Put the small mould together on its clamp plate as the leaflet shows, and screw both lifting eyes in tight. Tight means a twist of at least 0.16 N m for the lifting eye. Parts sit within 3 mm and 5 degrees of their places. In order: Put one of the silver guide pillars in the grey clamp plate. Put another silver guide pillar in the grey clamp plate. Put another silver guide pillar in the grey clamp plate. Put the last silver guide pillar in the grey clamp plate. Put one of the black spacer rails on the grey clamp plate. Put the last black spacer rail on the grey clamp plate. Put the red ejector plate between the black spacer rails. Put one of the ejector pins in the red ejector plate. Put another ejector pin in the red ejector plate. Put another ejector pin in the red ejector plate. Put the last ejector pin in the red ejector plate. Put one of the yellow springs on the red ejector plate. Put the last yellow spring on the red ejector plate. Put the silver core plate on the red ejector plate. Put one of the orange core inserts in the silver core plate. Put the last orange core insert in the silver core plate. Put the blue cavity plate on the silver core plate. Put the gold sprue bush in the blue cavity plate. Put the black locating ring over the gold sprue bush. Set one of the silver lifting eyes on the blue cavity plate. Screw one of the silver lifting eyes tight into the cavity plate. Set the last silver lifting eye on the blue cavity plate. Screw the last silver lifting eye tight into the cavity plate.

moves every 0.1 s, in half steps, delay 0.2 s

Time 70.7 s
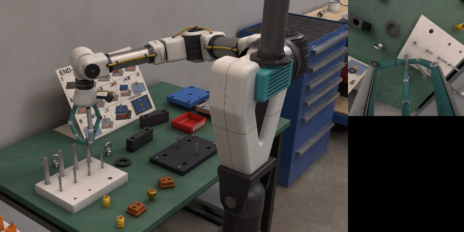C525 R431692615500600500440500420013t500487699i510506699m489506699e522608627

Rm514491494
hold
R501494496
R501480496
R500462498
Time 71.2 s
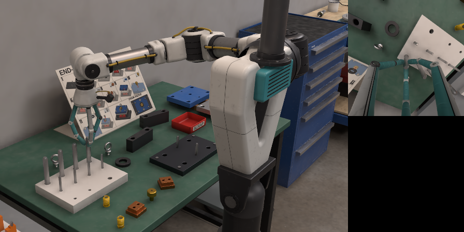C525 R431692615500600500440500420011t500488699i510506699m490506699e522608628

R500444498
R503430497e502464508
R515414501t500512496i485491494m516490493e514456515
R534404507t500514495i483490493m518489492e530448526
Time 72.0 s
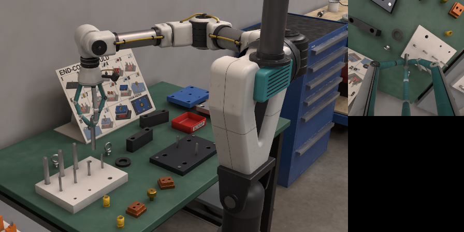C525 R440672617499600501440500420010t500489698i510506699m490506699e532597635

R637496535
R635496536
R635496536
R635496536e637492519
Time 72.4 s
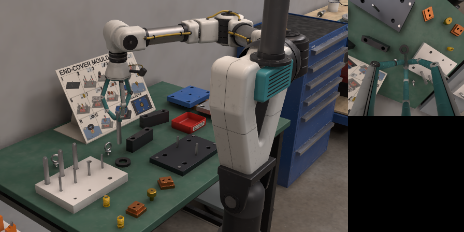C525 R463672624499600501440500420010t500489698i510506699m490506699e553597643

R635496536e638490511
R635496536e638488502
R635496536e640492494
R635496536e640490485
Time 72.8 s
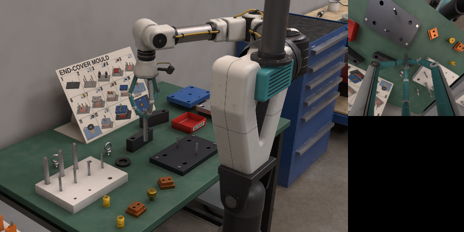C525 R485671631499600501440500420010t500489698i510506699m490506699e576596645

R634496534e642486477
R634496534
R637496535
R635502536
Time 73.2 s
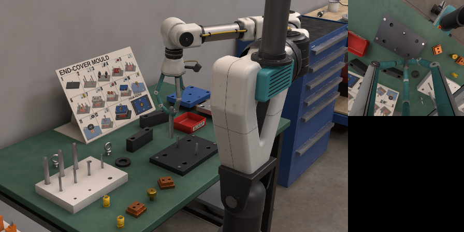C525 R507671637499600501440500420010t500489698i510506699m490506699e600594642

R622522532
R604546526500500498500
R569566515
R536572506
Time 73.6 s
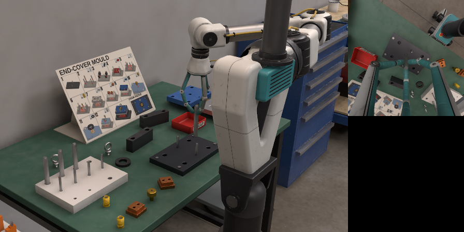C525 R528675644499600500440500420010t500489698i510506699m490506699e619593634

R513552501
hold
R499506496
hold
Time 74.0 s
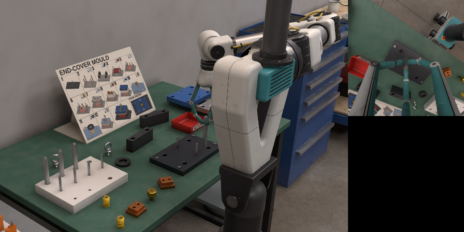C525 R533685645500600500440500420010t500489698i510506699m490506699e622594633

hold
hold
hold
R510496510
R521496520
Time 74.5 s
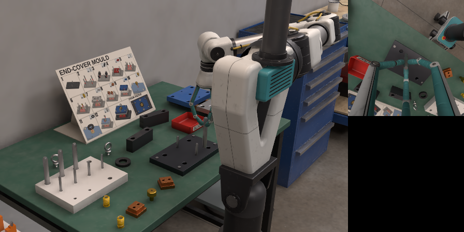C525 R533685645500600500440500420010t500489698i510506699m490506699e622594633

R526500527
R524504525
R516504517m520486490
hold
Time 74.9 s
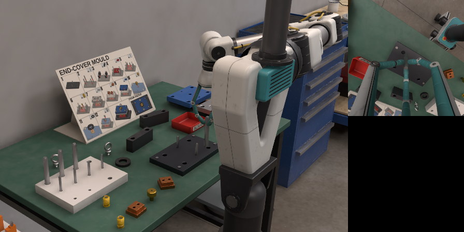C525 R536685648500600500440500420010t500489698i510506699m490506699e624593632

hold
R502496498
hold
hold
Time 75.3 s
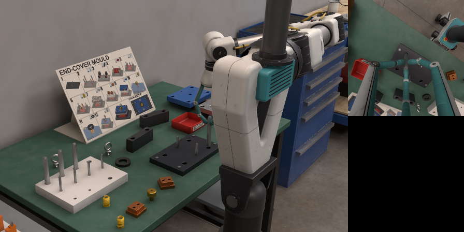C525 R537686650500600500440500420010t500489698i510506699m490506699e625593631

R501498496
R499502496
R499506496
R500508498
R500508498
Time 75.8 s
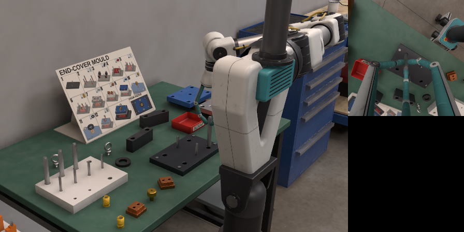C525 R537687650500600500440500420010t500489698i510506699m490506699e625593631

R500508498
R501508496
R501510496
R501510496
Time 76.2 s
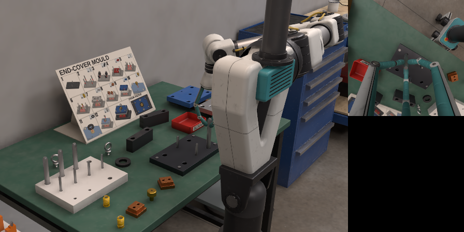C525 R537689650500600500440500420010t500489698i510506699m490506699e624594632

R501510496
R499510496
R500508498i481489491m520485490
R500506498
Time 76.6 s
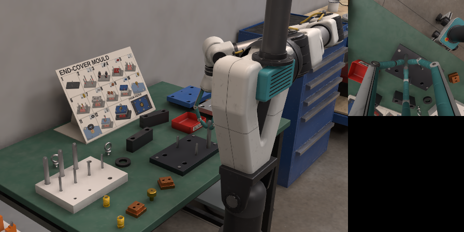C525 R537691650500600500440500420010t500489698i510506699m490506699e624594632

Rt499513496
hold
hold
R501500496t500507498i491495497m510493496
Rt500501500i500501500m500501500
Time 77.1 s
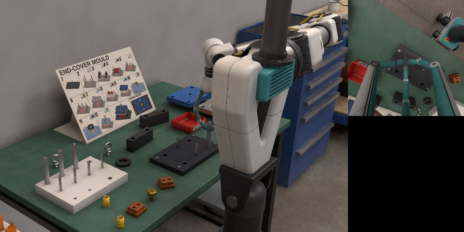C525 R537692650500600500440500420010t500488699i509506698m489505699e624594632

Rt500499500i501501500m499501500
Rt500499500i501501500m499501500
Rt500498500i501500500m499500500
R500498498t500497500i502501500m498501500
Rt500492500i508504500m493504500
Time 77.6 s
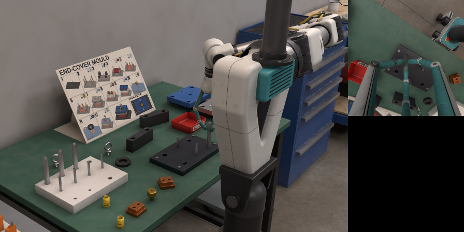C525 R537692650500600500440500420015t500486699i511507699m488507699e624594632

Rm493504500
Rt500495500
Ri502501500
Rt500499500
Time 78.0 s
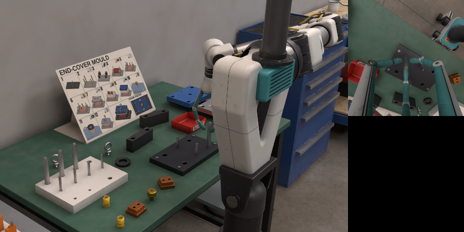C525 R537693650500600500440500420030t500478699i518511699m481511699e624594632

hold
Ri501500500
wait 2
R499470496
R495442495t500499500i501500500m499501500
R468420485
R436422471
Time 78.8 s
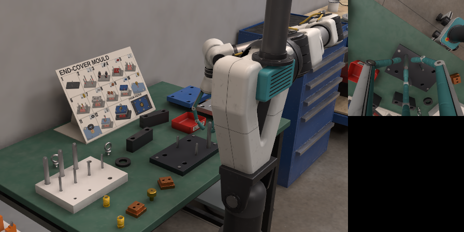C525 R537691650500600500440500420033t500477699i520512699m480511699e624594632

R402444456
R380470449e400512547
R371488443e388510547
R366494442e378512543
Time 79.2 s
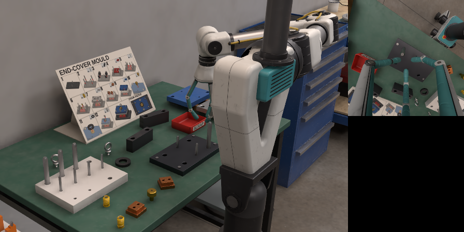C525 R526680646500600500440500420035t500476699i521512699m479512699e614595637

R366496442
R366496442
R366496442
R366496442500502502500
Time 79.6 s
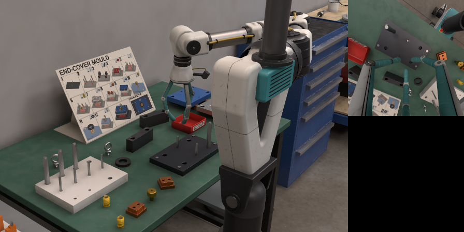C525 R504679637500600500440500420035t500476699i521512699m479512699e592597644

R368498441
R366498442
R366498442e366506487
R366498442
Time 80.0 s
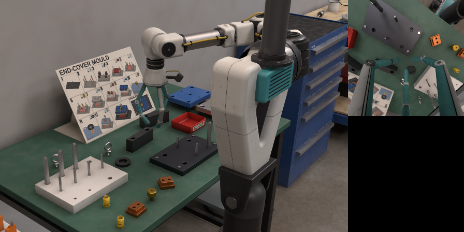C525 R485679629500600500439500420035t500476699i521512699m479512699e574599645

R366496442
R368498441
R368498441
R368498441
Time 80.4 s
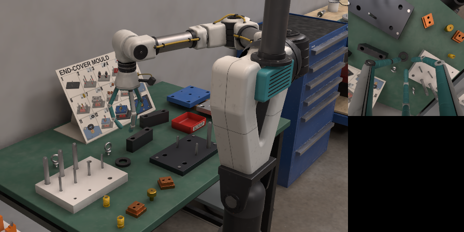C525 R460679618500600500439500420035t500476699i521512699m479512699e545601640

R368496441e376502437
R371496443e382498432
R384496448e395498431
R407498457e415500439
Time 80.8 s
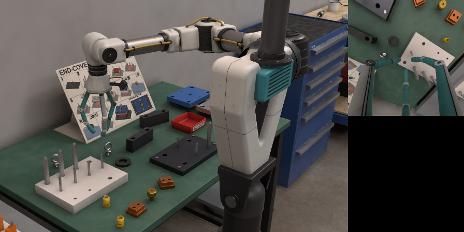C525 R438679609501600500439500421035t500476699i521512699m479512699e524601630

R441498472
hold
hold
R500496498
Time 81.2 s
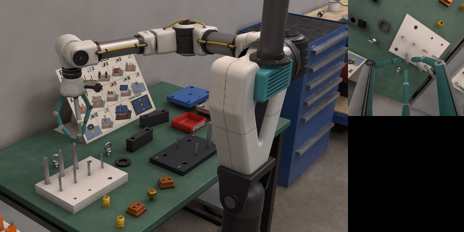C525 R423679603500600500439500421035t500476699i521512699m479512699e513601621

hold
hold
R500514498
R500532498
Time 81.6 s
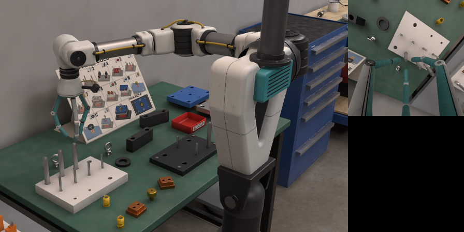C525 R422679603500600500439500421035t500476699i521512699m479512699e513601622

R502548498
R501554496
R501552496
R501546496
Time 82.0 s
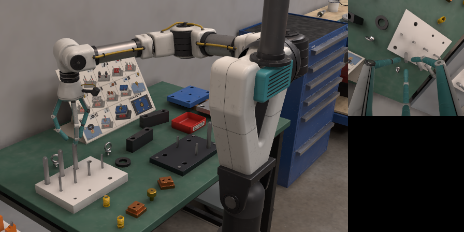C525 R422684603500600500439500421035t500476699i521512699m479512699e512605621

R501530496500502500500
hold
hold
R502500498t500502500i499500500m502499500
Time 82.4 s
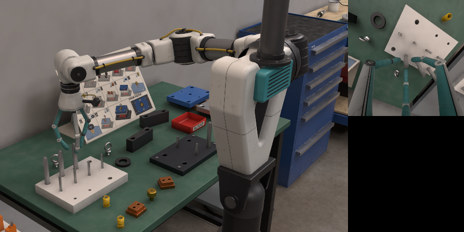C525 R422691603500600500439500421035t500476699i521512699m479512699e512608620

Rt500504500i497498500m504498500
Rt500504500m504498500
Rt500504500i497498500m504498500
Rt500504500i497499500m504498500
